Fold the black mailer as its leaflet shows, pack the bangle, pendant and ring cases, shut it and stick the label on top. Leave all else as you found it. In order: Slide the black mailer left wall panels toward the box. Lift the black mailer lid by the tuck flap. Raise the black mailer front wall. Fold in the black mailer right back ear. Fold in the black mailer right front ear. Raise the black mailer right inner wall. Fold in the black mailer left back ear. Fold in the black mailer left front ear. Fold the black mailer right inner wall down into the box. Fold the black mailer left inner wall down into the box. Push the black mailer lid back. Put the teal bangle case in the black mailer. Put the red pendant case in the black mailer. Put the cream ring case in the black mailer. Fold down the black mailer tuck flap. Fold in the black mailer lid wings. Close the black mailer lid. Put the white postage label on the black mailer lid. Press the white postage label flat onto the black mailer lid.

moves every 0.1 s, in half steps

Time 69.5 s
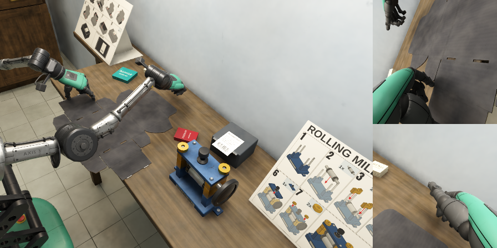C544 R493672475487596524565490576000t564596580i523565596m505567601r488563596l470556583e435645379 L406681470496597524400498491056t515502625i515406625m506456574r490459566l479461559e309661486

hold
R505516515496490495500 L499488498498500499500
R509532529493482490500 L498476499496498499500
R506528527493482492500 L494474500489496497500i500499501
R502514512 L490482501479492494500
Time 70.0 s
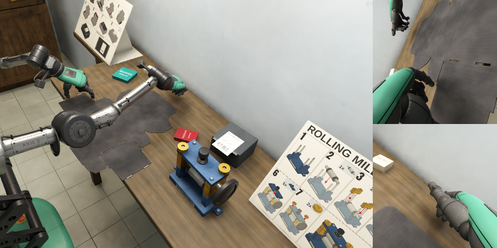C544 R494676479489597519557490581000t564596580i523565596m505567601r488563596l470556583e432636385 L406678470496598520401498490056t515502625i516405625m506456574r490459566l479461559e309661486

R501502502 L485492498470490490500
L484498496466488489500
L482502497464488490500
L483502499464488490500
L483502499464488490500
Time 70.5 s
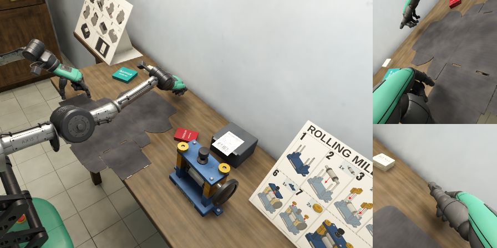C544 R494677479489598519556490582000t564596580i523565596m505567601r488563596l470556583e432634386 L402678469504600492402502480057t515502625i515404626m506456574r490459566l479461559e299661485

L482504497464488490500
L484508496470490490500
L489512497479492492500
L493516498489496493500
L496518499500498492500
